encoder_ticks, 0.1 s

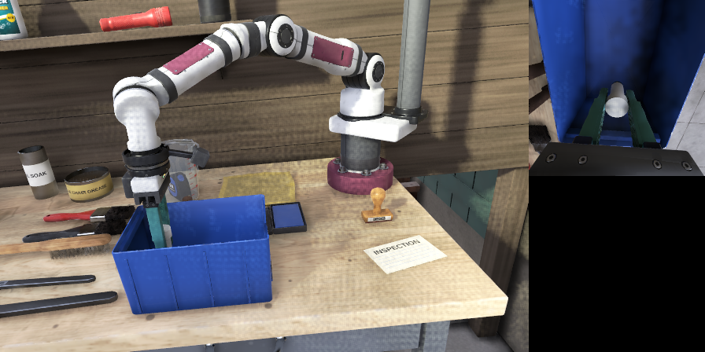R joints 7 64 45 -24 82 15, 559 -64 83, 2 0 -100, 71 71 1, 29. Camera 811 430 426, -66 -64 -40, -67 74 -8
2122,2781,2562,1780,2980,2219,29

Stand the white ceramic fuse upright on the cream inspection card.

2122,2717,2567,1758,3033,2200,0
